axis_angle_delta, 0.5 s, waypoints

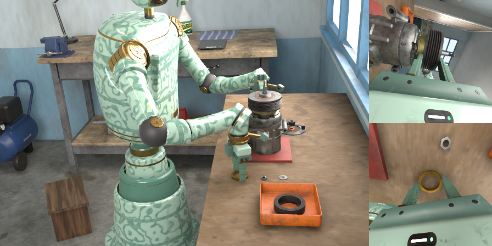R 456 -285 14, -1 -1 -100, 47 -88 0, 56. L 507 -23 201, 19 -98 2, -1 2 100, 39. Base. Camera 680 -1615 797, -27 88 -40, 96 26 -7

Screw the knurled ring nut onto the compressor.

right position: 0.1 0.1 3.1; rotation: 0.05 0.02 1.00 0.7; gripper: 4.6
left position: -0.1 0.1 0.2; rotation: 0.85 0.41 -0.34 1.1; gripper: 5.4
base: 0.0 0.0 0.0
